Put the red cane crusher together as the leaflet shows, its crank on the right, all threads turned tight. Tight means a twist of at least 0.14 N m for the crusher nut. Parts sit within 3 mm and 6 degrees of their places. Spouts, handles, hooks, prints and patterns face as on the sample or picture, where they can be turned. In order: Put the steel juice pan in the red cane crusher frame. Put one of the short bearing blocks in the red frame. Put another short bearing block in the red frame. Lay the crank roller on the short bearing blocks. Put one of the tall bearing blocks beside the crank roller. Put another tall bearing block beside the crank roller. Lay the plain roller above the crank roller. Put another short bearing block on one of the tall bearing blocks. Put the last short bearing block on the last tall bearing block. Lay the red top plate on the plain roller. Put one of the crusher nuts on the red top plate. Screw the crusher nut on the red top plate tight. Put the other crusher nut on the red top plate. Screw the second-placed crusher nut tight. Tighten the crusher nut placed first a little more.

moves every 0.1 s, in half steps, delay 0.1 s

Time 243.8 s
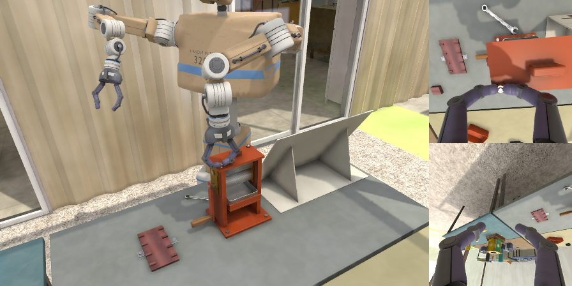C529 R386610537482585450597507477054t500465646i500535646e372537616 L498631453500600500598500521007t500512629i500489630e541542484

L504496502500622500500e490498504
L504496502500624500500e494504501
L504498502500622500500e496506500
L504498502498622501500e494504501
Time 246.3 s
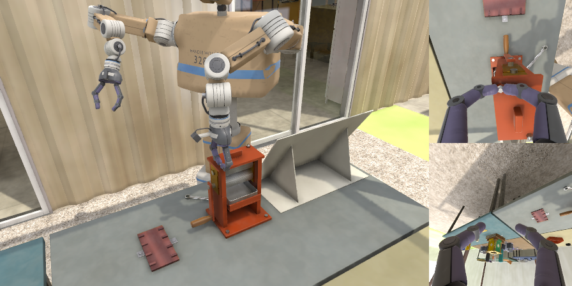C529 R386610537482585450597507477054t500465646i500535646e372537616 L498631452500600500456500590006t500512629i500489630e540538485

L504496502500450500500t500501500i500499500
L502496503500406500500t500503500i500497500
L505498504500384500500t500504500i500497500
L504498502500378500500i500498499
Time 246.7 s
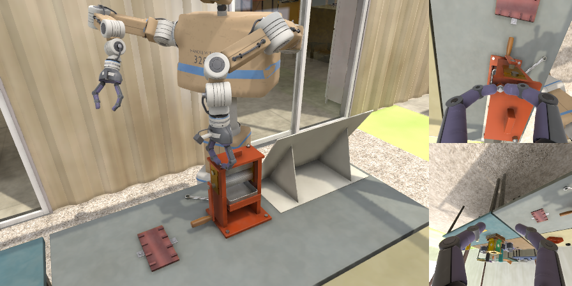C529 R386610537482585450597507477054t500465646i500535646e372537616 L498630452500600500422500563012t500514629i500486631e540541484

L504498502500376500500
L504498502500376500500
L504498502500380500500e491514501
L505498504500378500500e492504503
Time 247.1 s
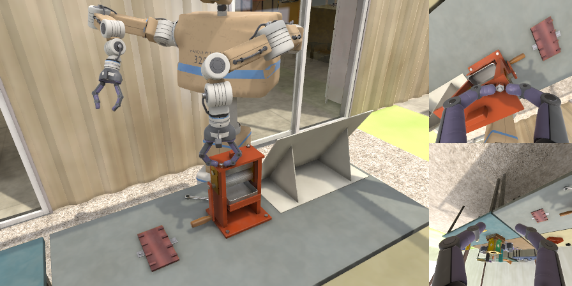C529 R386610537482585450597507477054t500465646i500535646e372537616 L498630452500600500402500480016t500517629i500484630e541545483

L504496502500376500500i500499501e490500504
L504498502500376500500e492502503
L504498502500380500500t500500501e492502503
L505498504500380500500e492504503
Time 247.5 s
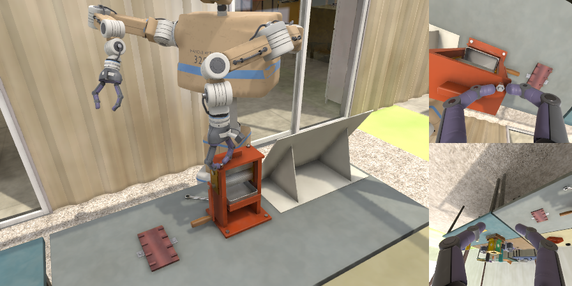C529 R386610537482585450597507477054t500465646i500535646e372537616 L498630452500600500454500411017t500517629i500484631e540544483

L504496502501380502500e492502503
L504498502501378502500
L504498502500376500500e494504501
L505498504500378500500e490500504
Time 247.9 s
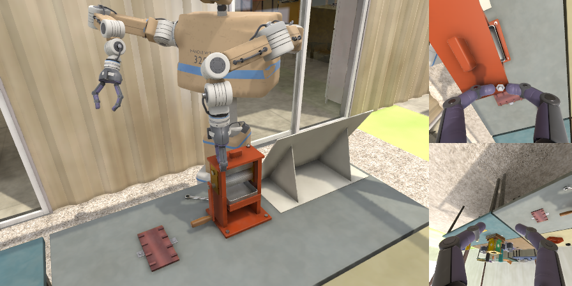C529 R386610537482585450597507477054t500465646i500535646e372537616 L498630452499600500537500407017t500517630i500484631e541545483

L504496502500376500500e495496503
L504498502501380502500
L504498502501378502500e494504501
L506500501500380500500e492502503
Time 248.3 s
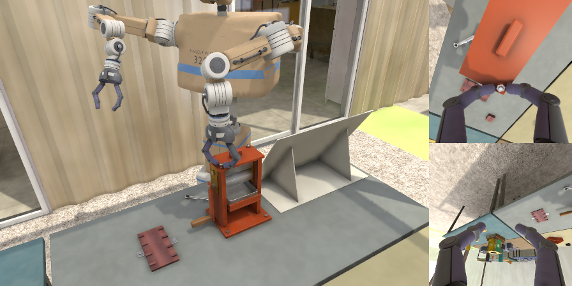C529 R386610537482585450597507477054t500465646i500535646e372537616 L498630453500600500595500469017t500517630i500484631e541545483

L504498502500376500500e490498504
L503498505501376502500e492502503
L504498502501378502500e492502503
L506498501500386500500t500495500i500505500
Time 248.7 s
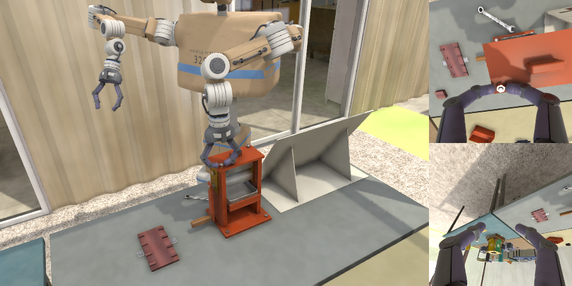C529 R386610537482585450597507477054t500465646i500535646e372537616 L498630453500600500584500554017t500517630i500484631e541544483

L504498502500426500500
Lt500495500i500505500
Lt500500499i500501499
L504498502500500500500t500496496i500509494
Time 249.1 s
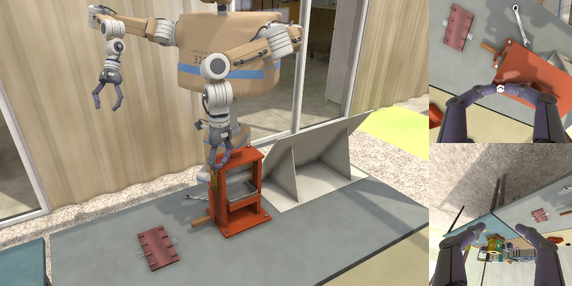C529 R386610537482585450597507477054t500465646i500535646e372537616 L498630452500600500554500584010t500513631i500487631e540546483

Lt500491493i500516489
L505498504500508500500t500487491i500520486e495494503
L505498504500550500500t500488492i500519487e498486504
L504498502500594500500t500487492i500520487
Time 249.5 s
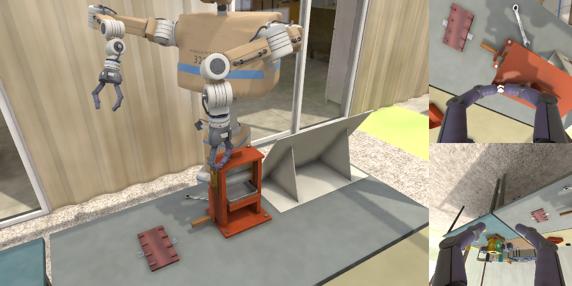C529 R386610537482585450597507477054t500465646i500535646e372537616 L498631452500600500558500581008t500513629i500488630e540544483

L504498502500618500500
L504498502500620500500
L504498502500620500500e493494504
L504498502500622500500
